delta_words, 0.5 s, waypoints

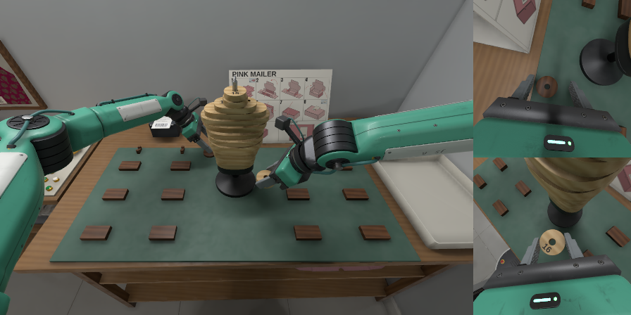R 79 422 362, -49 81 32, 54 0 84, 50. L -106 530 627, 57 82 -1, 4 -4 -100, 74. Base. Head 0 44. Camera 1397, 0 70 72, 100 0 0

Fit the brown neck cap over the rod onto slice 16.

R left 25 up 167 away 9 cw 4 close 10 L right 0 B500500500 E501500
